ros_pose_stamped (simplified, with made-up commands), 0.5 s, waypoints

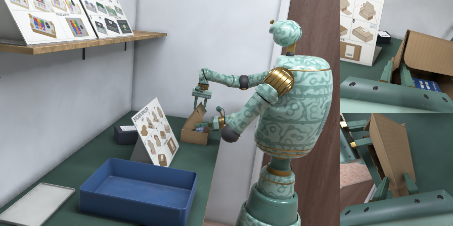R 515 -95 996, 6 3 -100, 97 22 6, 42. L 467 24 934, 94 23 -27, 24 -97 1, 22. Base. Camera -154 1709 1499, 41 -87 -27, -89 -45 8
right_pose: {position: {x: 0.5147, y: -0.0949, z: 0.9964}, orientation: {x: 0.623, y: 0.781, z: 0.029, w: 0.013}}
right_gripper: {position: 0.0421}
left_pose: {position: {x: 0.4675, y: 0.0242, z: 0.9342}, orientation: {x: -0.789, y: -0.102, z: -0.602, w: 0.069}}
left_gripper: {position: 0.0224}
base: {forward: 0.0000, left: 0.0000, turn_left: 0.000}

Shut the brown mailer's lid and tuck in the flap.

right_pose: {position: {x: 0.4999, y: -0.0999, z: 0.9789}, orientation: {x: 0.623, y: 0.773, z: 0.100, w: 0.068}}
right_gripper: {position: 0.0412}
left_pose: {position: {x: 0.4124, y: 0.0749, z: 0.9575}, orientation: {x: -0.789, y: -0.103, z: -0.602, w: 0.069}}
base: {forward: 0.0002, left: -0.0006, turn_left: 0.000}
